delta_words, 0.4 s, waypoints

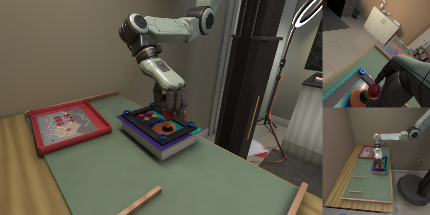R 28 241 501, 0 100 -1, 77 0 -64, 27, tips 20 24 149, 20 88 150, 8 52 89, -13 48 80. Base. Camera 1166, 1 41 91, 100 -3 0

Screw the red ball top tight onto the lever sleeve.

R right 0 tipaway 1 ccw 22 close 1t500500500i500501500m500501499r500500499 B500500500
